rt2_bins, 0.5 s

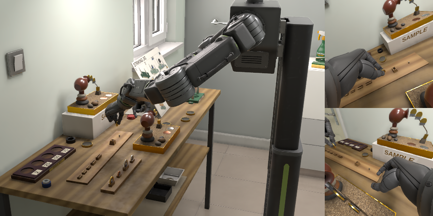R 502 -67 86, -4 60 -80, 100 6 0, 14, tips 13 20 104, 13 58 105, 5 36 62, -8 34 55, -18 33 50. L 542 132 130, 1 -32 -95, -100 5 -3, 0, tips 13 -33 105, 14 -42 105, 6 -38 53, -8 -35 47, -18 -35 43. Base. Camera 53 1550 721, 20 -92 -34, -98 -21 0

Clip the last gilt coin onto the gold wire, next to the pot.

0 128 128 128 128 128 128 210 128 128 128 128 128 128 128 128 128 128 128 128 128 128 128 80 60 144 125 125 130 255 128 128 128 128 128 128 128 128 128 128 128 128 128 128 128 128 128 128
